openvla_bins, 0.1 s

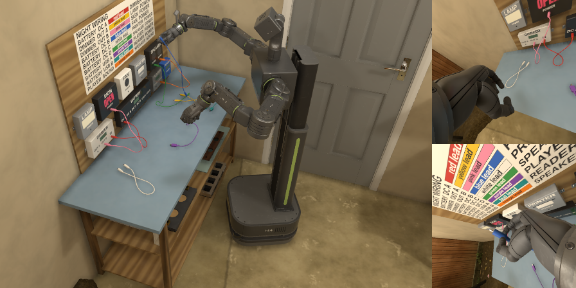R -275 -523 1981, -18 67 -72, -86 25 45, 0, tips 15 30 90, 16 47 91, 5 37 53, -9 35 47, -18 35 43. L -118 -102 1778, -9 68 73, 90 -26 35, 12, tips 14 -22 91, 14 -57 91, 5 -36 62, -8 -34 56, -18 -33 50. Base. Camera 2120, 3 -77 -64

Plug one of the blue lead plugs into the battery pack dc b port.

128 128 128 128 128 128 0 128 128 128 128 128 128 128 128 128 128 128 128 128 128 128 128 128 128 128 128 128 37 128 128 128 128 128 128 128 128 128 128 128 128 128 128 128 132 135 139
